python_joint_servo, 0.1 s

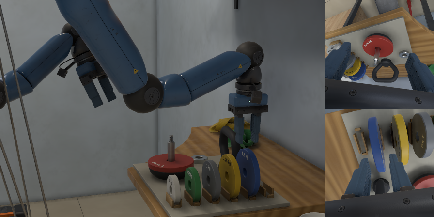R joints 17 25 83 0 -109 -77, 559 -359 176, 0 0 -100, -87 50 0, 34. L joints -6 1 125 24 -110 -45, 438 91 238, 17 -41 -90, 89 45 -3, 94. Torso joints 781. Base. Camera -609 -1187 580, 70 68 -22, 70 -72 -1
right.servo_j([0.292, 0.439, 1.457, 0.002, -1.895, -1.338])
right.gripper.move(0.034)
left.servo_j([-0.103, 0.014, 2.179, 0.428, -1.927, -0.787])
left.gripper.move(0.094)
torso.move(0.781)
base.move(0.000, 0.000, 0.000)

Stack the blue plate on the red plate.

right.servo_j([0.294, 0.439, 1.434, 0.001, -1.870, -1.341])
left.servo_j([-0.104, 0.015, 2.178, 0.427, -1.927, -0.787])
